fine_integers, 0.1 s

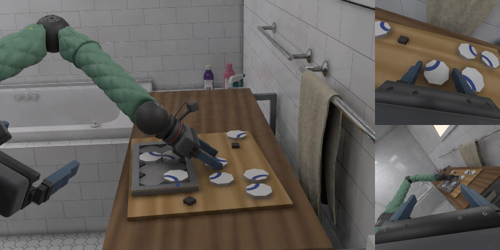R 629 -50 1151, 8 99 -10, 91 -11 -41, 110. L 788 537 872, 75 24 -62, 30 -95 0, 74. Base. Camera 970 -573 1404, -21 91 -36, 98 21 -4
62857,-4952,115068,-15113,-8926,-9188,11000,78751,53693,87233,-26795,-4119,-13057,7372,0,0,0

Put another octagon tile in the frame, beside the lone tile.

62858,-4951,115062,-15102,-8925,-9200,11000,78780,53716,87202,-26786,-4135,-13061,5072,7,-15,-1
